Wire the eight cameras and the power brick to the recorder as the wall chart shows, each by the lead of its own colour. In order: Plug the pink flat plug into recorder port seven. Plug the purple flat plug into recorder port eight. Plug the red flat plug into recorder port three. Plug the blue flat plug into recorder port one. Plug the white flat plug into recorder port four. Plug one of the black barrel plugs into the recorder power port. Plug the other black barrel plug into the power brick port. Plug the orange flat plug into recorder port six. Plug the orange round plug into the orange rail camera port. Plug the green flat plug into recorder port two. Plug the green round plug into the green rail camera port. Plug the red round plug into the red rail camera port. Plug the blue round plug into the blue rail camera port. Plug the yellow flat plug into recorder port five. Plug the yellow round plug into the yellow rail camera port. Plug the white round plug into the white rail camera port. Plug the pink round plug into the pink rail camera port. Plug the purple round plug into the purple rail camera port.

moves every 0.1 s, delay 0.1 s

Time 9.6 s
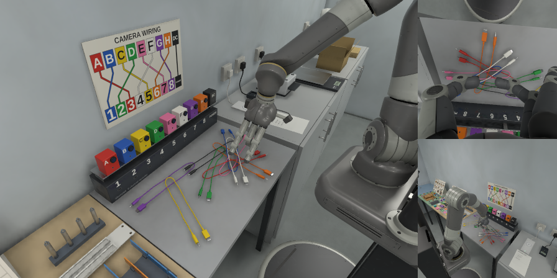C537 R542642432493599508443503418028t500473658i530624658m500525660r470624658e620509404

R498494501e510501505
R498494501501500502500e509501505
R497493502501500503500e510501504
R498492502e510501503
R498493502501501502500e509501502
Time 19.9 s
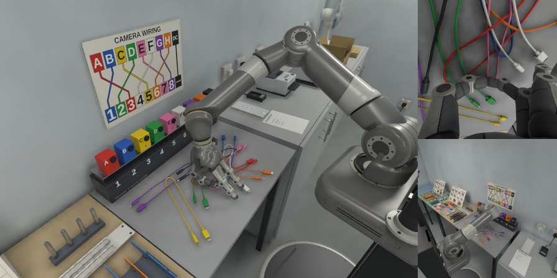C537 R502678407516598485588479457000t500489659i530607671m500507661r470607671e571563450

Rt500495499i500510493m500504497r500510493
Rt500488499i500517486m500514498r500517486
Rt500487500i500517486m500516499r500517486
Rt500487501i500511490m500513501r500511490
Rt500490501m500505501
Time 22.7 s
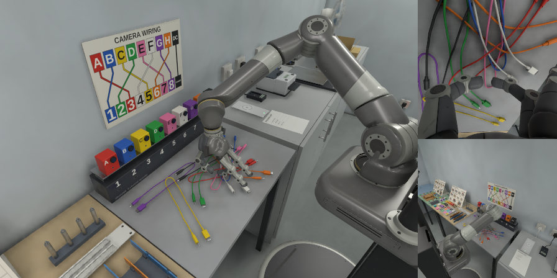C537 R506672416505599490589491456014t500480657i530625657m500517660r470625657e584555453

R499512499
R500511500
R501509501
R501506500
R500503499
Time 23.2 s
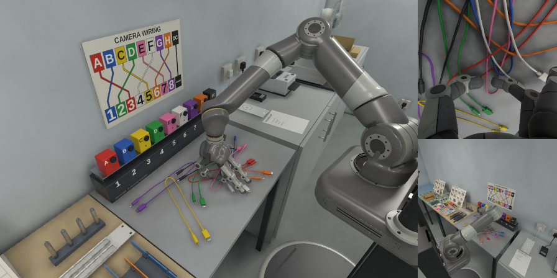C537 R506678416502600492590495456014t500480657i530625657m500517660r470625657e582557454

hold
hold
Rt500504500m500496500
hold
Rm500495500
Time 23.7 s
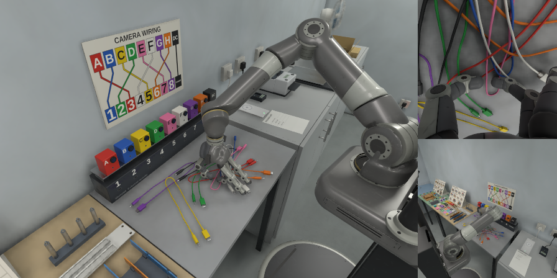C537 R506679416502600492590495456011t500481657i530625657m500516660r470625657e582557454

Rt500504500m500495500
Rm500495500
Rt500503500m500495500
Rt500504500m500495500
Rt500504500m500495500
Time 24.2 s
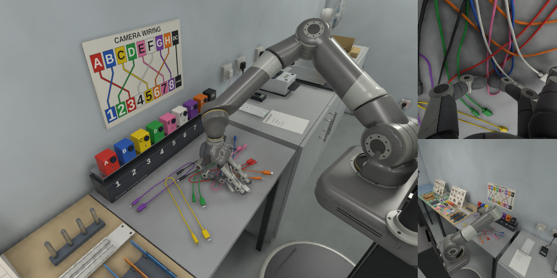C537 R506679416502600492590495456000t500486658i530625657m500509660r470625657e582557454

Rt500504500m500495500
Rt500504500m500495500
R500501500t500500499m500499499
Rt500504498i500498502m500493496r500498502
Rt500507495i500494505m500488492r500494505
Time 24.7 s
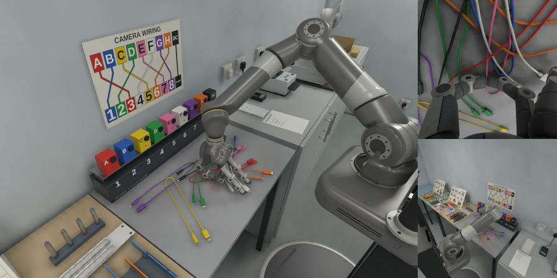C537 R506679416502600492590495456000t500488658i530625657m500507661r470625657e582557454

Rt500510494i500493506m500484490r500493506
Ri500492506r500492506
Ri500492506r500492506
Ri500492506r500492506
Ri500492505r500492505
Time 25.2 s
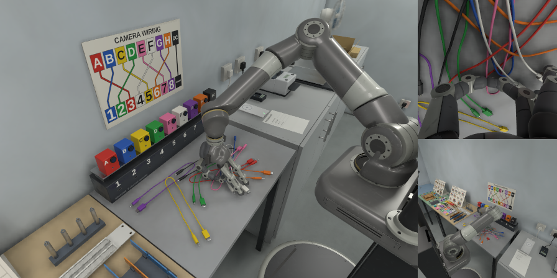C537 R506679416502600492590495456000t500488658i530615665m500506660r470615665e582557454

Ri500492505r500492505
Ri500492505r500492505
R500500499i500492505r500492505
R498497497i500492505r500492505
R495495492i500492505r500493503
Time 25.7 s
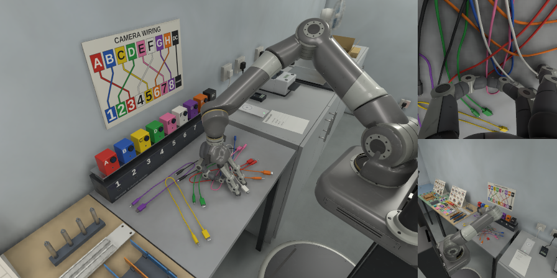C537 R506678416502600492590494456000t500488658i530607670m500506661r470603672e581557454

R492494484i500493504r500496502
R489494477i500495502r500497501
R487495472500501499500i500497501r500497501
R486497471t500508495i500497501m500487492r500496501e481505490
R486498470499501500500t500506497i500496502m500491495r500497501
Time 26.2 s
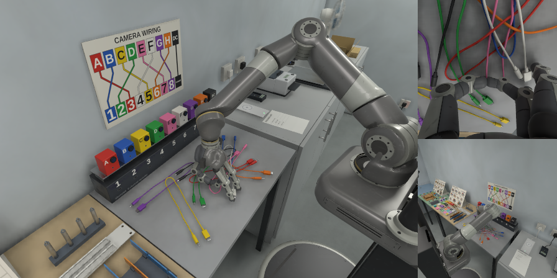C537 R499675403503600492589494456000t500488658i530598675m500506661r470595676e573557448

R486498471499501500500
R485498471499501499500i500497501m500490494
R485499471t500506496
R487500472500501499500
R490500476t500507496m500489493r500501500
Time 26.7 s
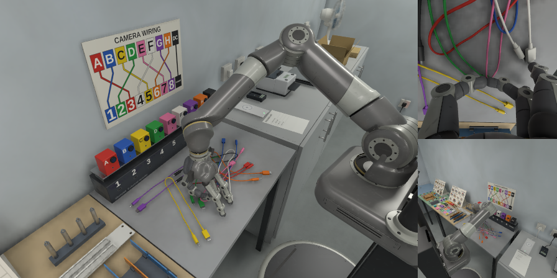C537 R492675388504599490589492454000t500488658i530594677m500506661r470594676e562560440

R492500483
R495500490
R497500496m500488493
R499500499
hold
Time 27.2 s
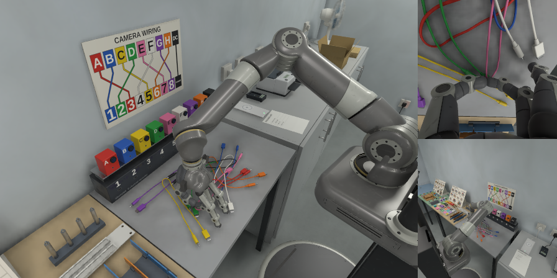C537 R489675381505599491588491454000t500488658i530594676m500506661r470595676e558561437

Rt500508495m500488492
Rm500487492
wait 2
R500501500
R500502500t500509495m500486491
R500503500
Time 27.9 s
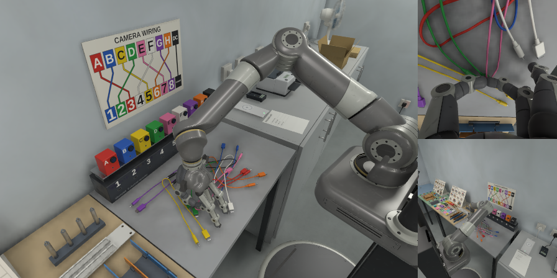C537 R489675381505599490588492454000t500488659i530594676m500506661r470595676e558561437

R500503500e500505504
R500502500t500507495i500504498m500489492r500503498e500505504
Rt500499498i500515492m500500496r500515492e500501501
Rt500491500i500526484m500512499r500522487
Rt500488500i500521487m500515500r500521486
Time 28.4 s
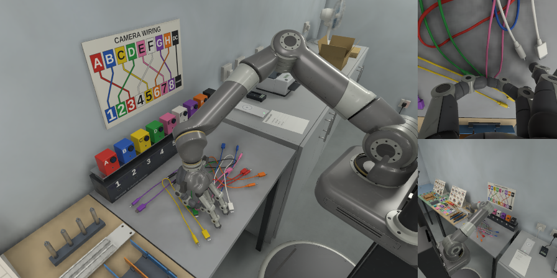C537 R489676381504599490588492454000t500487657i530607670m500508659r470607670e558562438

Rt500488500i500515490m500515501r500516489
Rt500493500i500509493m500508501r500511491
Rt500497500i500506495m500503500
hold
hold
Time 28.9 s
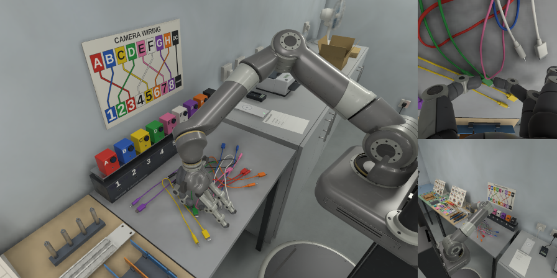C537 R489676381504599490588492454022t500476658i530624658m500522660r470624657e558562438

hold
R500498500
R500495500t500503500m500499500
R501490500m500498499
R502485501t500505498i500496503m500494497r500496504
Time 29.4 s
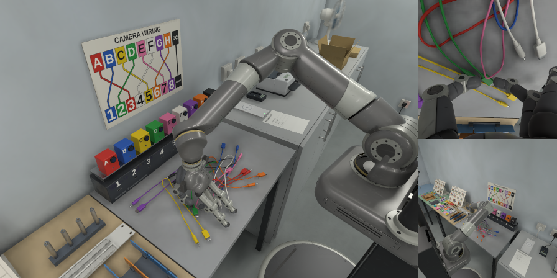C537 R489675381504599490588492454021t500477658i530625657m500522660r470625657e559561438

R507484506500500501500t500501499i500499500m500498499r500500501
R513487513t500504498i500496503m500494497r500496504
R519493517500500501500t500506497i500494505m500491496r500495505
R521498519501500501500t500500501i500502499m500499501r500501499
R519500518501500501500t500502500i500499502m500496500r500500499
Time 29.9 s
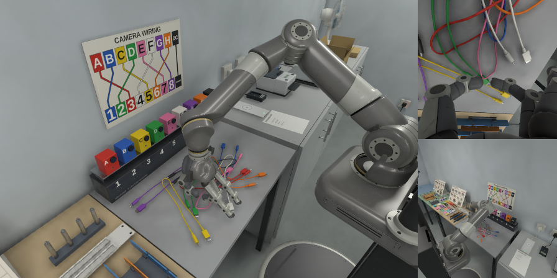C537 R495669387502600491588494454007t500482656i530619661m500513656r470620661e569554442

R516500516t500498502i500505496m500505504r500505495e517496511
R512501512500500500500r500503497
R508501507i500503497
R504500503
hold
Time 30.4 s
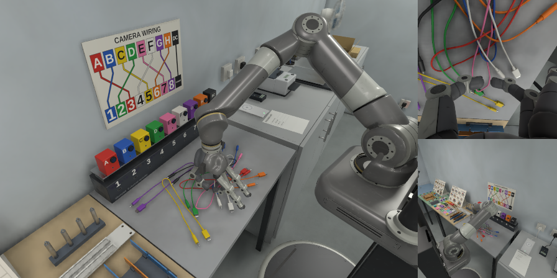C537 R502669394501600491588495454012t500481657i530624658m500517660r470624657e575552446

R500500501
hold
hold
R493504505500503500500t500499500m500501500
R486509511500506500500
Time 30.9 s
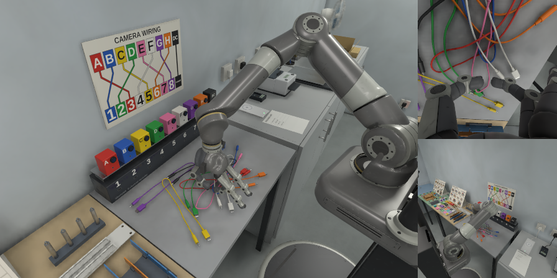C537 R501669395501600492587495452013t500481657i530625657m500517660r470625657e574553446

R484511513500507500500
R485511512500506500500t500499501
R491511507500504501500
R498512502
R501511500
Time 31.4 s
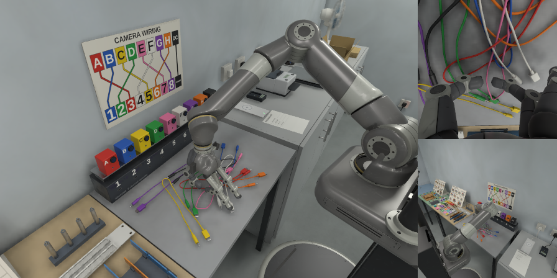C537 R495676400501600491583495444015t500480658i530624657m500518660r470625657e570558447

R500509500
R500506500
R500503500
hold
hold
Rt500505500m500496500
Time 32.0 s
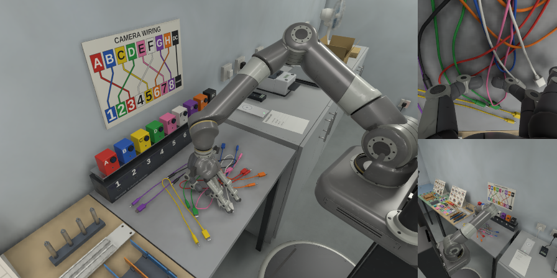C537 R495679400500600491583495444015t500480658i530624657m500518660r470625657e569559447

Rm500495500
Rt500505500m500495500
Rt500504500m500495500
Rt500504500m500495500
Rm500495500
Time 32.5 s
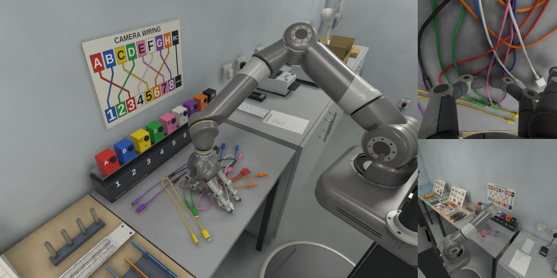C537 R495679400500600491583495444002t500485658i530624657m500511660r470625657e569559447

Rt500504500m500495500
Rt500504500m500495500
Rt500505500m500495500
Rt500505499m500494499
Rt500503498m500495497r500500501
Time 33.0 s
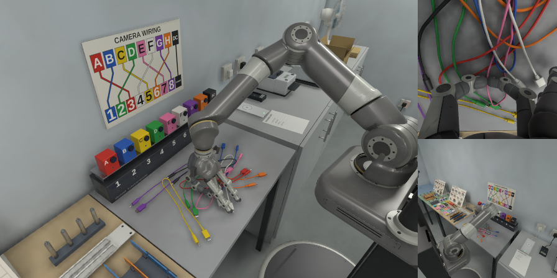C537 R495679400500600491583495444000t500488660i530624657m500509662r470625657e569559447

Rt500507495i500495505m500489493r500495504
R500501501t500510493i500493506m500484490r500493506
Rt500511493i500493506m500483489r500493506
Ri500490508r500492506
Ri500493505r500492506
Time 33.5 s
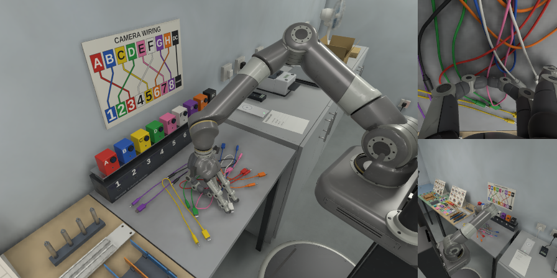C537 R495679400500600491583495444000t500488659i530614666m500508661r470617663e569559447

Ri500495503r500492506
Ri500496503r500492505
Rr500492505
Rr500492505
Rr500492505
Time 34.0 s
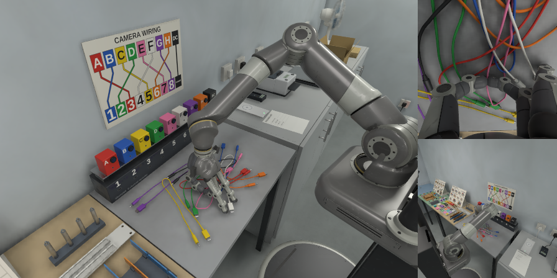C537 R495679400501600491583494444000t500488659i530611668m500508661r470605671e569560447

Ri500497502r500492504
Rr500494503
Rr500494503
Rr500494503
R499500500
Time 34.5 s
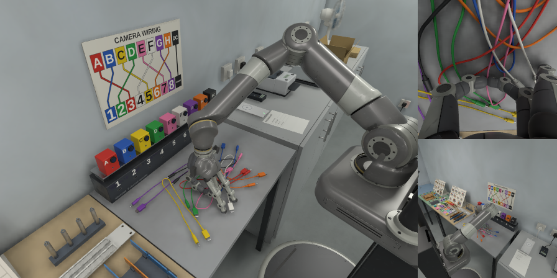C537 R495679400501600491583494444000t500488659i530610669m500508661r470602673e569560447

R497498497r500494503
R495495493r500494503e496500497
R492494487501500500500r500495502e492501494
R489493480
R486494475500500500500t500508494i500499501m500487492r500498501
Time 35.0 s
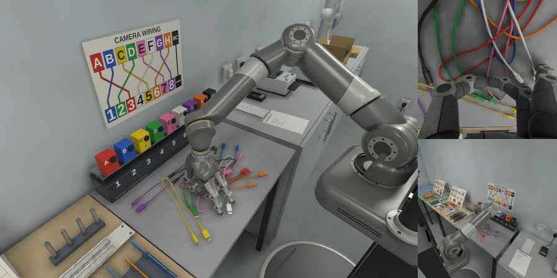C537 R492676394501600491583494444000t500488659i530608670m500508661r470595676e566560444

R485495474t500506496m500491495
R484497474499500499500
R484497474
R484498474i500501499
R485499473e482509485
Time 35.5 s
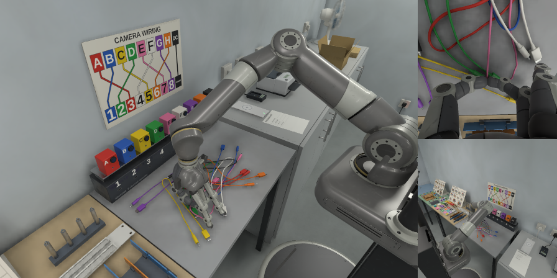C537 R483674380502600490583493444000t500488659i530605672m500508662r470594677e556562435

R486499475499500500500
R487499478
R490499483500500500500i500505497
R494500489
R497500495
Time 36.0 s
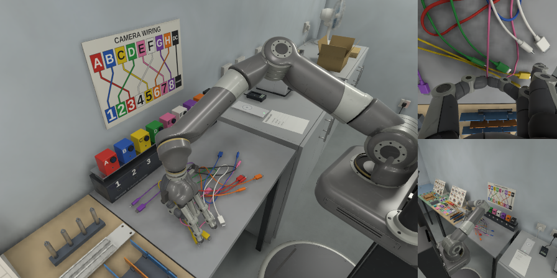C537 R477674369503599490583492445000t500488659i530605672m500508662r470594677e549565428

hold
hold
hold
R501496501
R501491502
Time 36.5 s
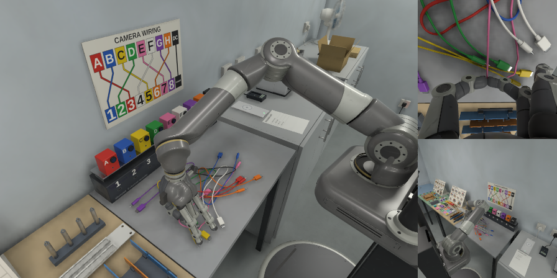C537 R477674369503599490583492445000t500488659i530608671m500508662r470594677e549565428

R502487504
R503484505
R504481505
R504479505
R504479506500500499500
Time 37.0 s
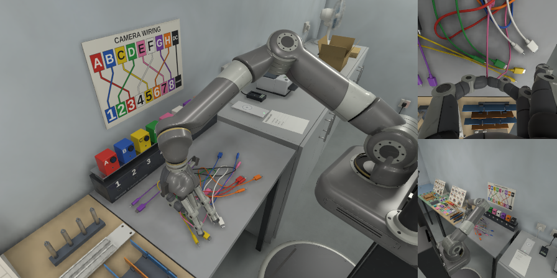C537 R478664371502599490583492445000t500488659i530608671m500508662r470594677e553559429

R504479506
R504480506m500490494e509491504
R505480506
R504481506
R503482505
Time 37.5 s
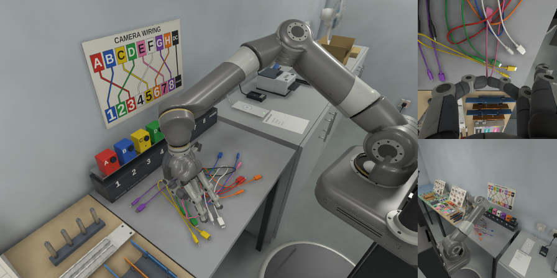C537 R481653375503599490583492445000t500488659i530608670m500508662r470594677e559553431

R503486503
R502491502
R501495501
hold
hold
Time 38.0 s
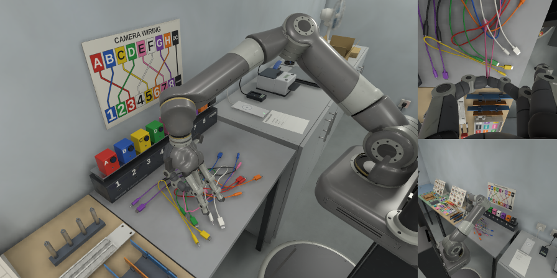C537 R482648376503599490583492445000t500488659i530608671m500508662r470594677e561550431

hold
R501497502
R502494503
R504491504
R505488506
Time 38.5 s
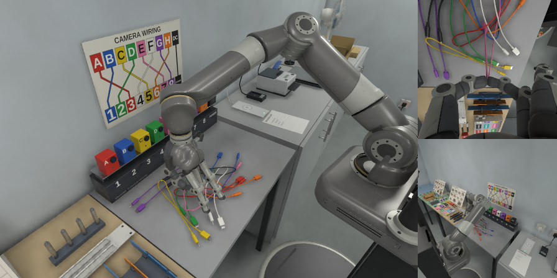C537 R483646377503599490583492444000t500488659i530608671m500508662r470594677e562549431

R505486506
R505486506
R505485507
R505485507
R505486506m500489494e508496504
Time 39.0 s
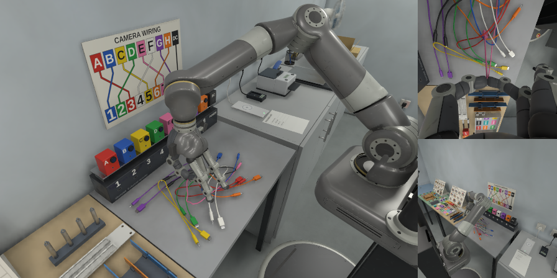C537 R485638381503599490583492445000t500488659i530608670m500508662r470594677e568544432

R504487506t500508495m500488493e507497503
R503490505t500509494m500486492
R502493503t500510494m500485491
R501496501t500510493m500484490
Rt500511493m500483489
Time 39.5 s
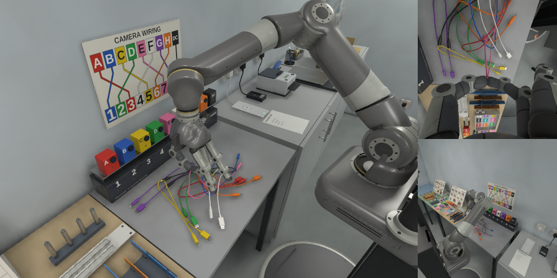C537 R487633383503599490583492444000t500488659i530608670m500508661r470594677e571542433

hold
hold
R502497501500502500500
R503494502500505500500
R504492502500509500500
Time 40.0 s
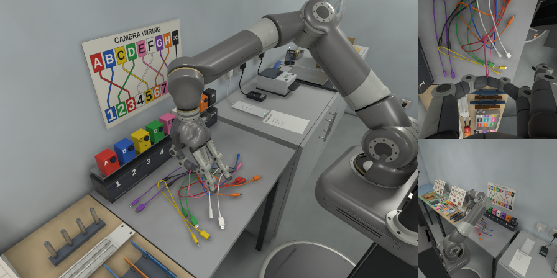C537 R487632383503599490581492441000t500488659i530608670m500508661r470594677e572541433

R504490502500512500500
R505490502500513500500
R506490502500514500500
R505490502500516500500
R504490502500516500500
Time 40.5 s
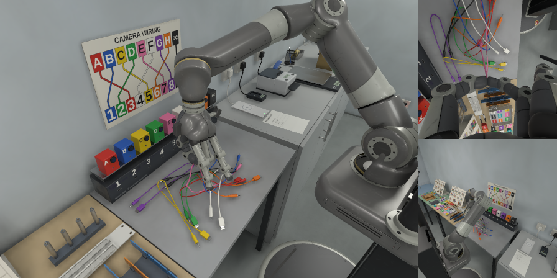C537 R490627384500599489562492422000t500488659i530608670m500508661r470594677e577536432

R505490502500515500500
R505490502500515500500
R505489502500514500500e510493499
R504490502500512500500e509494499
R504492503499509500500
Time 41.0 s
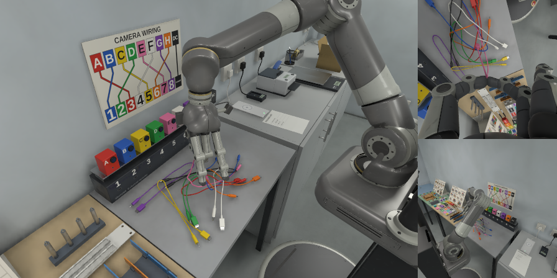C537 R492622385496599490538492408000t500488659i530608670m500508661r470594677e583531430

R503493502500506499500
R502496501500503499500
hold
hold
hold
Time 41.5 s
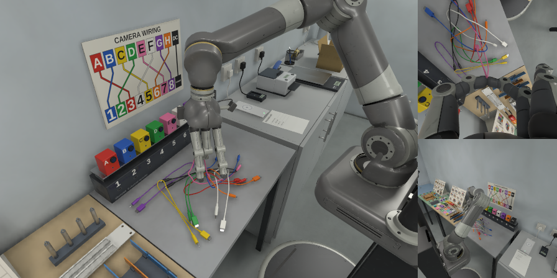C537 R493620386497599490533491406000t500488659i530608670m500508661r470594677e585530430

hold
hold
hold
hold
hold
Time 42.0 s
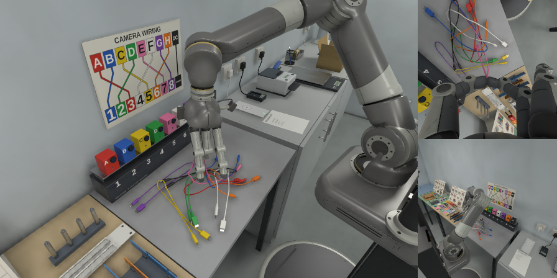C537 R493620386497599490533491406000t500488659i530608670m500508661r470594677e585530430

R503500503
R506500506
R510500510
R512500513
R514500515
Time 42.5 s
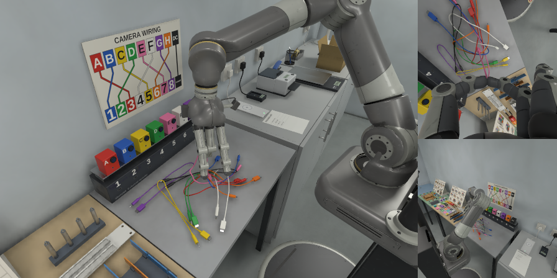C537 R497620390496599490533492406000t500488659i530608670m500508661r470594677e589529431

R516501516
R516501516
R515500516
R516501516
R516501516
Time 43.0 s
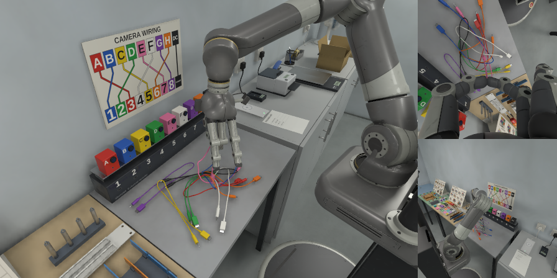C537 R505621399496599490533492406000t500488659i530608670m500508661r470594677e600526434

R515501515
R513500513e515500505
R510501511e512501505
R507500508e508500503
R504500504
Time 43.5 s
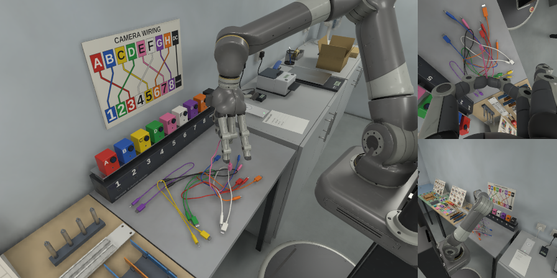C537 R512621406496599490533491406000t500488659i530608670m500508661r470594677e607526436

hold
hold
hold
hold
hold
